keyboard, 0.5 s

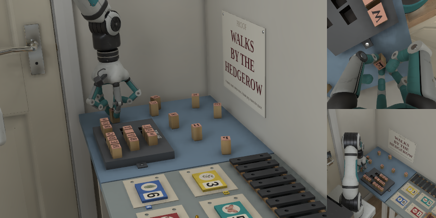R -176 525 1460, 0 100 0, -41 0 91, 16, tips 0 -23 147, 26 -9 108, 7 10 147, -7 10 146, -26 -8 108. Camera 559, -2 34 94, 100 6 0

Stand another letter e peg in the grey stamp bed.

> a1 r63 s45 q20 x15
